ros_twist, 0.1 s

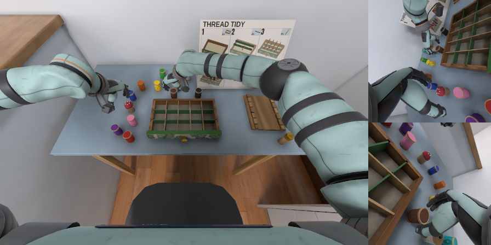R 606 53 58, 21 -15 -97, 27 96 -8, 45, tips 13 10 104, 18 68 105, 3 68 105. L 449 234 157, 3 26 -97, -90 42 8, 61, tips 13 -2 105, 18 -75 106, 3 -76 105. Base. Head 0 52. Camera 133 1 532, 51 0 -86, 0 -100 0

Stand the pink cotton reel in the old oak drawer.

right_twist: {linear: {x: -0.003, y: 0.004, z: -0.032}, angular: {x: 0.07, y: -0.07, z: 0.01}}
right_gripper: {position: 0.035}
right_thumb: {thumb_x: 0.000, thumb_y: 0.000, thumb_z: 0.000}
right_index: {index_x: 0.000, index_y: 0.000, index_z: 0.000}
right_middle: {middle_x: 0.000, middle_y: 0.000, middle_z: 0.000}
left_twist: {linear: {x: -0.008, y: -0.005, z: -0.175}, angular: {x: 0.00, y: 0.08, z: -0.19}}
left_gripper: {position: 0.056}
left_thumb: {thumb_x: -0.001, thumb_y: -0.049, thumb_z: 0.001}
left_index: {index_x: 0.000, index_y: 0.071, index_z: 0.001}
left_middle: {middle_x: 0.000, middle_y: 0.041, middle_z: 0.000}
cmd_vel: {linear: {x: 0.000, y: 0.000}, angular: {z: 0.00}}
head: {pan: 0.00, tilt: 0.00}
